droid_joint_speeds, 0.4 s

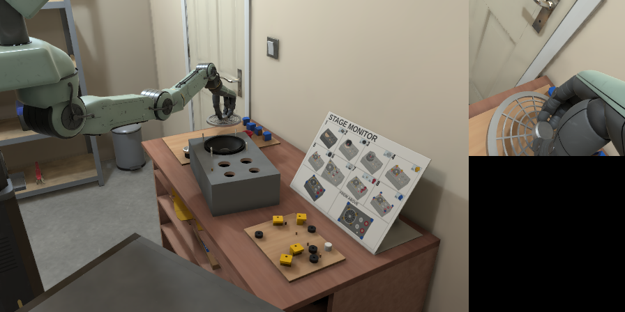R joints -29 70 32 -7 -66 12, 835 413 105, 0 0 -100, 95 31 0, 24, tips 20 37 148, 31 80 150, 8 80 149, -13 51 67. Torso joints 536. Base. Camera -69 -1046 747, 49 75 -45, 83 -56 -2

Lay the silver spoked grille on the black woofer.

[0.00, -0.01, 0.03, 0.00, -0.02, 0.00, 0.91, 0.000, 0.000, 0.000, 0.000, 0.000, 0.000, 0.000, 0.000, 0.000, 0.000, 0.000, 0.000, 0.074, 0.000, 0.000, 0.000]
